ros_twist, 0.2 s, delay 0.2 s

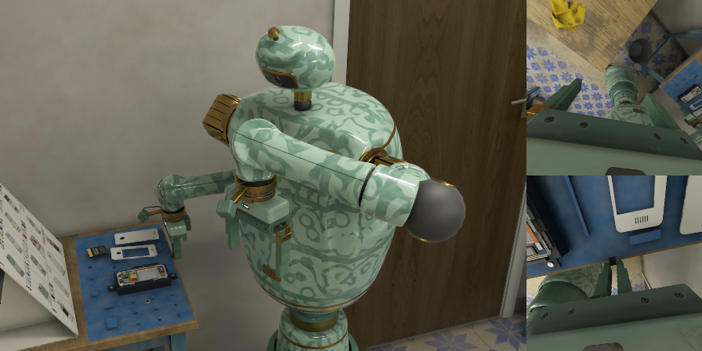R 95 -448 10, -1 0 -100, -43 -90 0, 10. L 367 184 436, 0 0 -100, 0 -100 0, 110. Base. Camera 1017 880 1074, -62 -64 -45, -72 69 -1

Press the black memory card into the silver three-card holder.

right_twist: {linear: {x: 0.044, y: 0.013, z: 0.112}, angular: {x: -0.02, y: -0.02, z: -0.05}}
right_gripper: {position: 0.009}
left_twist: {linear: {x: 0.000, y: 0.000, z: 0.000}, angular: {x: 0.00, y: 0.00, z: 0.00}}
left_gripper: {position: 0.110}
cmd_vel: {linear: {x: 0.000, y: 0.000}, angular: {z: 0.00}}
